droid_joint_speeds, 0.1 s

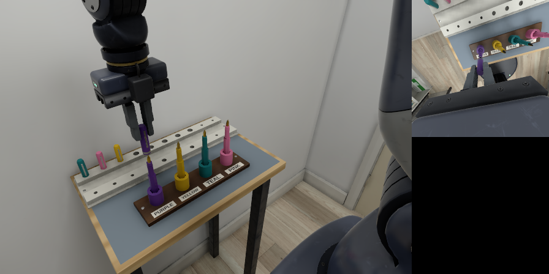R joints -16 27 91 0 62 16, 464 118 183, 0 0 -100, 0 -100 0, 15. Torso joints 517. Base. Camera 81 258 434, 66 -49 -57, -61 -79 -3

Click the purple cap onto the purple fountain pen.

[0.00, 0.02, 0.04, 0.00, -0.07, 0.00, 1.00, 0.000, 0.000, 0.000, 0.00]
